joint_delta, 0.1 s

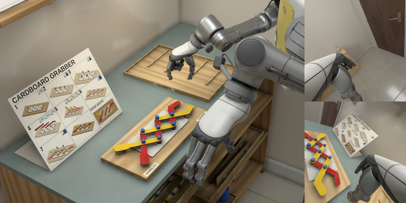R joints -12 52 -26 133 11 -64 47, 430 -339 144, 1 0 -100, 100 5 1, 39, tips 12 13 134, 16 89 136, 7 47 80, -11 44 71. L joints 120 137 -102 137 -108 92 -111, 325 507 480, 0 -1 -100, -64 -76 1, 104, tips 9 10 133, 25 -112 135, 6 -113 135, -11 -113 131. Torso joints 912. Base. Camera 345 1254 1159, 10 -81 -58, -99 -10 -4

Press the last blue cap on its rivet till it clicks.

R442569569495561571487501t500500500i500500500m500500500r500500500 L500499499500499499501500 B500500500
